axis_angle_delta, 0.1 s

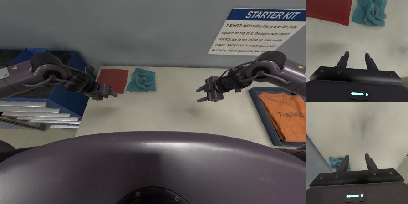R 409 -261 222, 19 29 -94, -98 2 -19, 50. L 406 236 221, 24 -24 -94, -3 -97 24, 51. Base. Head 0 63. Camera 117 1 716, 45 0 -89, 0 -100 0

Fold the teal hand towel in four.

right position: 0.2 0.1 -0.2; rotation: 0.97 0.17 0.14 0.1
left position: 0.2 -0.1 -0.1; rotation: 0.06 0.27 0.96 1.0
base: 0.0 0.0 0.0
head: 0.1 0.0
